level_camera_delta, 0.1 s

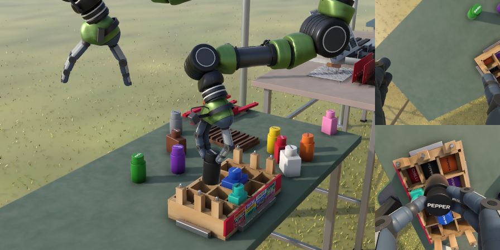R 60 567 1158, -8 100 0, -67 -6 74, 26, tips 0 -22 144, 12 21 146, -12 22 146. L -221 365 1170, -16 99 5, 97 15 19, 126, tips 0 75 145, 12 -74 147, -12 -74 147. Base. Camera 1529, 0 39 92, 100 1 0

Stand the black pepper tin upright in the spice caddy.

R490530473502507494485t500520492i500484494m500483494 L500500500 B500500500
